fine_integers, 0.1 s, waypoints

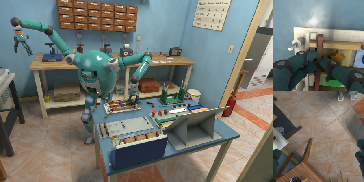R 373 -482 407, 0 0 -100, 0 100 0, 126, tips 0 -75 146, 12 74 147, -12 74 147. L 239 489 50, -2 4 -100, 59 -81 -4, 2, tips 0 10 144, 12 -9 146, -12 -9 146. Base. Camera 1453 743 805, -88 -17 -45, -24 97 9
37292,-48173,40720,15,31409,19,12610,0,-7489,14558,1151,7364,14674,-1152,7364,14674,23898,48862,4983,-29488,-9576,54,195,0,1034,14435,1152,-861,14636,-1152,-880,14579,0,0,0

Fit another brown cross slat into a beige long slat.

37261,-48137,40792,5,31410,3,12610,0,-7487,14560,1152,7360,14675,-1151,7360,14675,23761,48818,4984,-29545,-9603,172,0,0,840,14337,1151,-718,14540,-1152,-736,14483,-1,-48,1
